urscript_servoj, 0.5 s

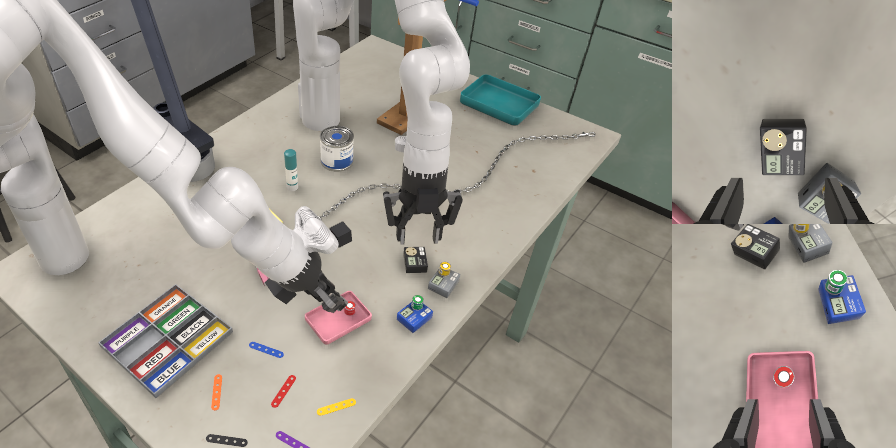R joints -2 43 -26 105 -24 23 84, 523 -60 87, 10 49 -87, 98 -19 1, 34. L joints 16 37 -4 102 -1 34 23, 527 154 83, 11 -9 -99, 66 75 0, 54. Camera 1003 -485 886, -52 48 -71, 68 74 0
servoj([-0.0319, 0.7467, -0.4550, 1.8302, -0.4130, 0.3957, 1.4709]) # right
rq_move(152) # right
servoj([0.2729, 0.6403, -0.0764, 1.7775, -0.0134, 0.5951, 0.3949]) # left
rq_move(93) # left

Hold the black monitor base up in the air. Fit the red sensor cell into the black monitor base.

servoj([0.0069, 0.8446, -0.4598, 1.7997, -0.4066, 0.3280, 1.4766]) # right
servoj([0.2823, 0.7236, -0.0733, 1.7896, -0.0092, 0.4988, 0.3905]) # left
